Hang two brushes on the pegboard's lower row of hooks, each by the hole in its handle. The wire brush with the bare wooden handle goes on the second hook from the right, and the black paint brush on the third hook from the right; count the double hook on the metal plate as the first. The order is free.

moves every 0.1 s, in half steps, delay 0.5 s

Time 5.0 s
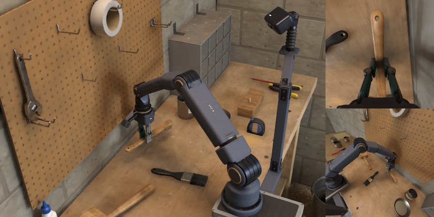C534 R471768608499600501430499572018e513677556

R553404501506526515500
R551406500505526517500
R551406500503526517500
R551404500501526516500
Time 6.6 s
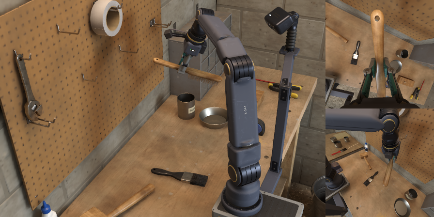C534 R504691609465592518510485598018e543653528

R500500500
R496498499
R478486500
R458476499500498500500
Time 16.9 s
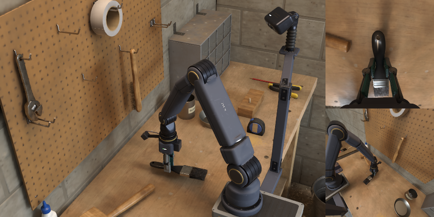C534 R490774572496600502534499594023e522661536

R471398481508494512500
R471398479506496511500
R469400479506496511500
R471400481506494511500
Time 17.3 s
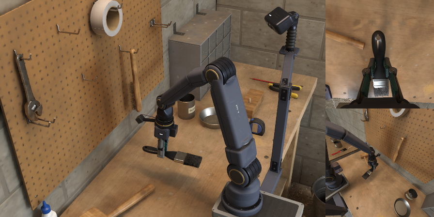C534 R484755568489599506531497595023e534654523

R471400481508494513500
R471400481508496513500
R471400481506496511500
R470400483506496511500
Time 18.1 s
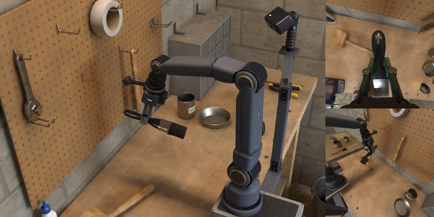C534 R471707559470594516525491596023e550651509

R479460505
R487476504
R493490505
hold
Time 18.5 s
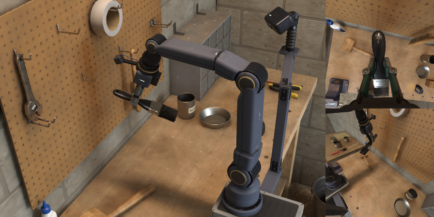C534 R465689557465592518524490597023e549651509

hold
hold
R479486503
R461474506502502500500
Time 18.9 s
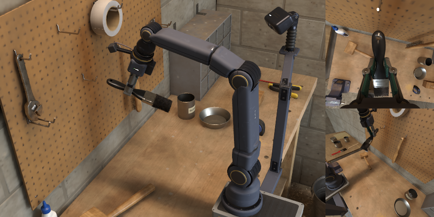C534 R462684558464591518523490597023e546651512

R456474507
R464480506
R477490504
R485498504
R491506503
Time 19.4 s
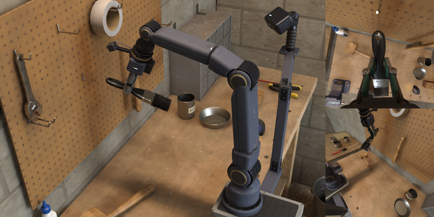C534 R459682559464591519523490597023e541652514

R493512503
R493514503
R493516503
R495516503
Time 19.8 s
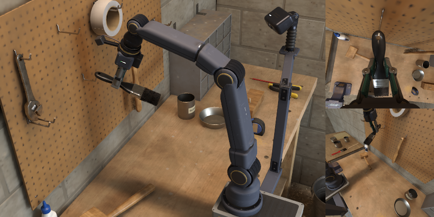C534 R452679560464591520524489596023e536653517

R493518503500500502500
R493520505506500513500
R493520505514500527500
R493520503517500533500
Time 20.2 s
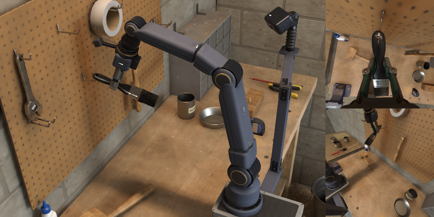C534 R451682561464591520524489596023e535653517

R493520505517500533500
R491518507517500531500
R489518506517500531500
R487518506517500531500
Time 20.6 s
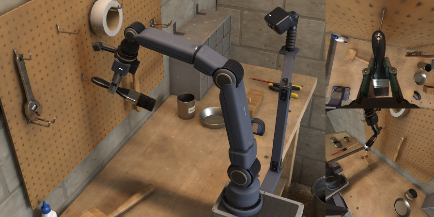C534 R449686562457588522525488596023e540652514

R487516506517500531500
R485516508517500531500
R485516508517502533500
R483514505513502533500
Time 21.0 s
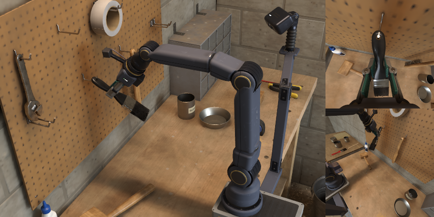C534 R447691563435568534529481594023e550651509

R483512505509502532500
R481510503505504533500
R480510501502504537500
R478508500500502536500
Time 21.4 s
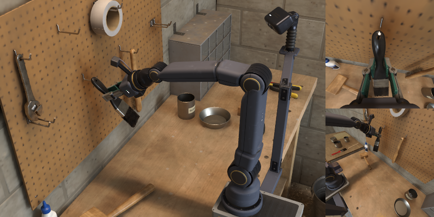C534 R444694564421544542535477591023e553651507

R477508502498502534500
R479504503496502526500
R482502501493500515500
R482502501490500509500
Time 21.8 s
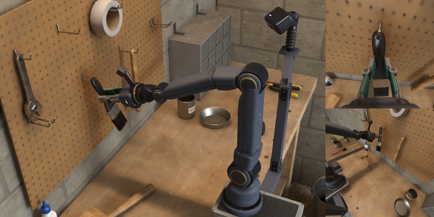C534 R439697565413520546543483589023e548651509

R486502502491500507500
R492502501
hold
hold
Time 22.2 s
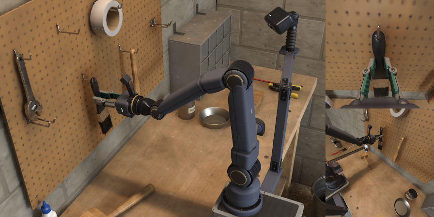C534 R435698566412505546546493588023e540652514

hold
R500502500500500500527
hold
hold
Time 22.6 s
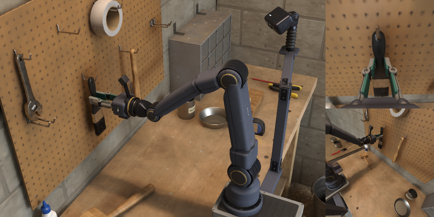C534 R433698566411503546546500589023e538652515

hold
hold
hold
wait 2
R505498497
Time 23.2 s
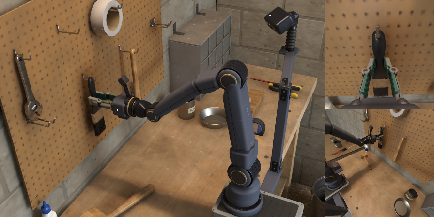C534 R433698566411503546546500589035e538652515

R515500492
R529500483
R545500471
R555500463
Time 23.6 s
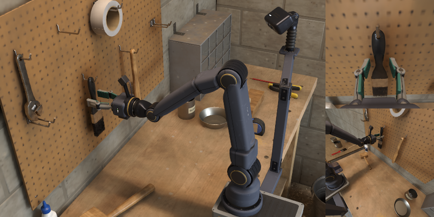C534 R433698566411503546546500589050e538652515

R556500457
R546500457
R532500469
R517500483
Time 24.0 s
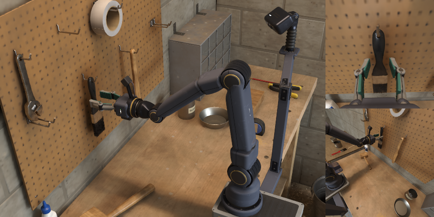C534 R438698563411503546546500589050e544651512

R505500493
R500500498
hold
hold
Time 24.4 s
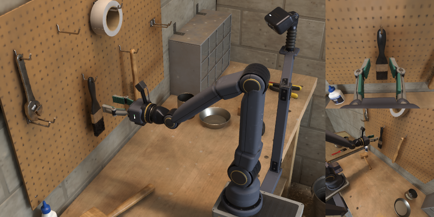C534 R449698554411503546546500589050e555651505

hold
hold
hold
hold
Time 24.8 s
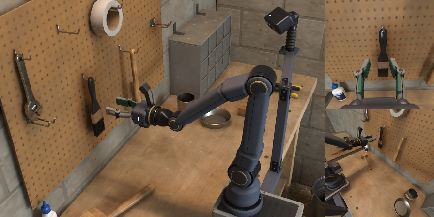C534 R450698552411503546546500589050e556651504

hold
hold
hold
hold
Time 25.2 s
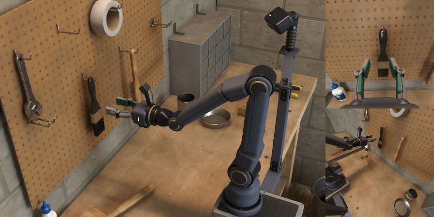C534 R450698553411503546546500589050e556651504

hold
hold
hold
hold
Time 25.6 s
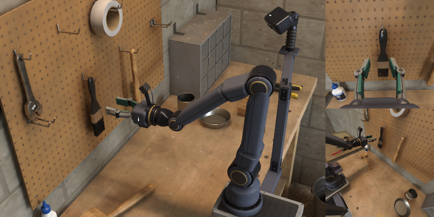C534 R450698553411503546546500589050e556651504

done
